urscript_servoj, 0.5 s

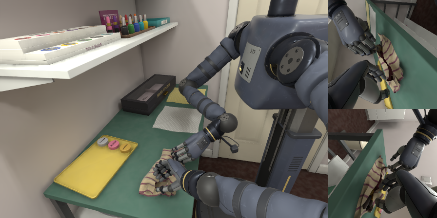R joints 49 -2 -109 107 -14 -97 32, 364 116 513, 70 -35 -62, 45 90 0, 26, tips 15 26 124, 21 68 125, 4 67 125, -12 68 122, -28 70 109. L joints 18 78 -63 120 -53 -2 43, 430 247 516, 79 -4 -61, 5 100 0, 26, tips 15 -26 125, 21 -67 126, 4 -67 125, -13 -68 122, -27 -69 110. Torso joints 729. Base. Camera 367 624 1021, 8 -86 -50, -100 -6 -6
servoj([0.8591, -0.0264, -1.9070, 1.8711, -0.2366, -1.6938, 0.5537]) # right
rq_move(185) # right
set_thumb([0.015, 0.026, 0.124]) # right
set_index([0.021, 0.068, 0.125]) # right
set_middle([0.004, 0.067, 0.125]) # right
set_ring([-0.012, 0.068, 0.122]) # right
set_little([-0.028, 0.070, 0.109]) # right
servoj([0.3204, 1.3676, -1.1063, 2.1002, -0.9283, -0.0345, 0.7527]) # left
rq_move(187) # left
set_thumb([0.015, -0.026, 0.125]) # left
set_index([0.021, -0.067, 0.126]) # left
set_middle([0.004, -0.067, 0.125]) # left
set_ring([-0.013, -0.068, 0.122]) # left
set_little([-0.027, -0.069, 0.110]) # left
set_torso([0.729])
set_base([0.000, 0.000, 0.0000])

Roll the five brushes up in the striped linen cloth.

servoj([0.8101, -0.0141, -1.7920, 1.9217, -0.1585, -1.7445, 0.5916]) # right
rq_move(184) # right
set_thumb([0.015, 0.026, 0.125]) # right
set_middle([0.004, 0.068, 0.126]) # right
set_ring([-0.013, 0.067, 0.122]) # right
servoj([1.1223, 1.4189, -1.9147, 2.1884, -0.1886, -0.1627, 0.2912]) # left
rq_move(188) # left
set_ring([-0.013, -0.067, 0.122]) # left
set_base([0.000, 0.000, 0.0003])
